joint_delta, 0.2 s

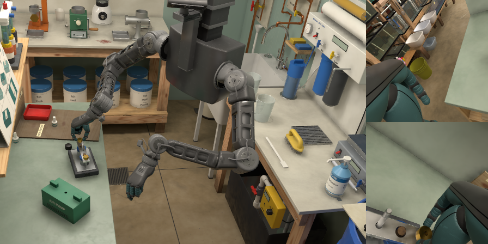R joints 5 52 -36 120 7 -86 86, 438 -314 109, 0 0 -100, 78 -63 0, 10, tips 15 29 124, 15 66 125, 7 44 74, -10 40 66. L joints 30 38 -43 110 18 -82 56, 553 201 188, 1 1 -100, -98 -18 -1, 16, tips 15 -25 124, 15 -69 126, 7 -43 74, -10 -40 66. Torso joints 630. Base. Camera 1422 1078 1342, -66 -52 -54, -68 73 12

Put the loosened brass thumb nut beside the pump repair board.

R492563492514537607432496t501504499i501495499m500500499r500500499 L500499499500499499501499t500500500i500500500m499500500r500500500 B500500500
